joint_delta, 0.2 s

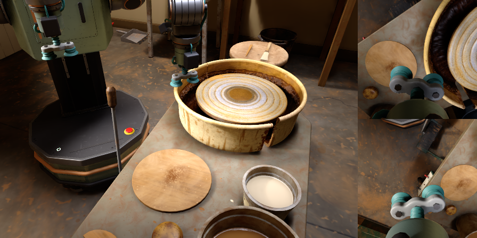R joints 138 5 65 92 68 -47 -5, 487 -26 796, 0 0 -100, 0 100 0, 40. L joints 142 -13 -23 98 -34 -43 14, 559 259 698, 0 -1 -100, 0 100 -1, 40. Torso joints 323. Camera 1142 4 1069, -73 30 -62, 38 92 -1

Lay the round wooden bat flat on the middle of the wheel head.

R502506498507500500498500 L446503537419516489546500
